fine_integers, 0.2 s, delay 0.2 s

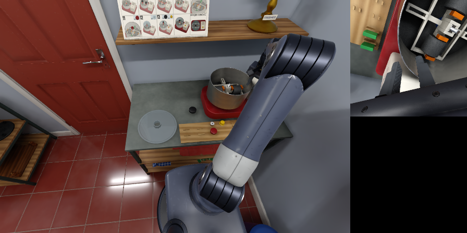R 531 -335 266, 15 -8 -98, 77 63 7, 28. Base. Camera 12 145 773, 57 -6 -82, -11 -99 0
53063,-33488,26554,12797,26756,-137,2791,0,0,0

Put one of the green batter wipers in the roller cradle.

48397,-36235,25140,7396,28050,267,2791,4,5,0
